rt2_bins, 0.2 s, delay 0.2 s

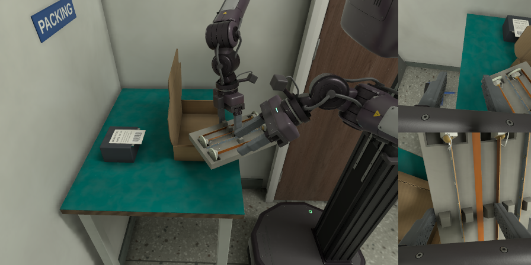R 408 -46 153, -10 18 -98, -45 87 21, 84. L 405 170 278, 77 0 -64, 0 -100 0, 50. Base. Camera 498 632 685, 1 -77 -64, -100 -1 -1

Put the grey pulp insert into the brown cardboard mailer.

0 128 128 128 128 128 128 82 128 128 128 128 128 128 139 120 133 117
